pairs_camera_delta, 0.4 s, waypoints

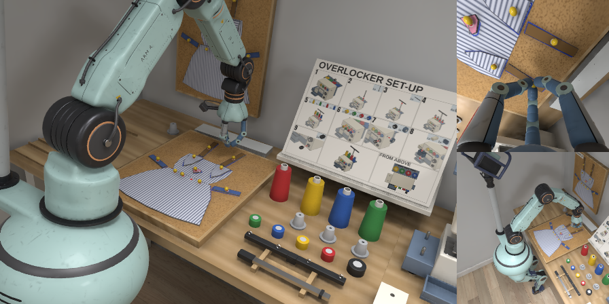R 3 -32 1300, -9 85 52, 53 -41 75, 5, tips 0 -9 146, 10 5 147, -10 5 147. Base. Camera 668, 9 -87 -49

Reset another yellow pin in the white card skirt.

position x=-85 y=+51 z=-102 rotation rx=+2.2 ry=+0.9 rz=-0.3 grip=-5 thumb thumb_x=+0 thumb_y=+8 thumb_z=-4 index index_x=-14 index_y=-6 index_z=-7 middle middle_x=+15 middle_y=-5 middle_z=-8 | base forward=+0 left=+0 turn_left=+0.0
